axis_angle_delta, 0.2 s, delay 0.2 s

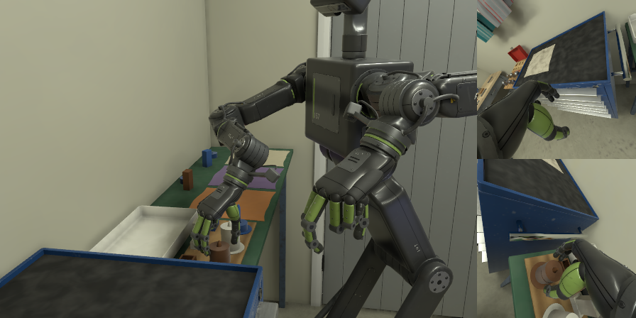R 441 187 74, 0 0 -100, 94 34 0, 62, tips 15 8 124, 24 85 126, 6 85 126, -10 41 64, -22 40 58. L 331 529 237, 1 0 -100, -99 -17 -1, 64, tips 15 -7 125, 24 -86 125, 6 -86 125, -10 -40 66, -22 -39 60. Base. Camera 620 1065 532, -24 -93 -28, -97 26 -2

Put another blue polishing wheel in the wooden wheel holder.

right position: 0.0 -0.2 2.8; gripper: 6.2; thumb: 0.0 0.0 0.0; index: 0.0 0.1 0.0; middle: 0.0 0.1 0.0; ring: 0.0 0.0 0.1; little: 0.1 -0.1 0.1
left position: 0.0 0.0 0.0; rotation: 0.91 -0.42 0.04 0.1; thumb: 0.0 0.0 0.0; index: 0.0 0.0 0.0; middle: 0.0 0.0 0.0; ring: 0.0 0.0 0.0; little: 0.0 0.0 0.0
base: 0.0 0.0 0.0
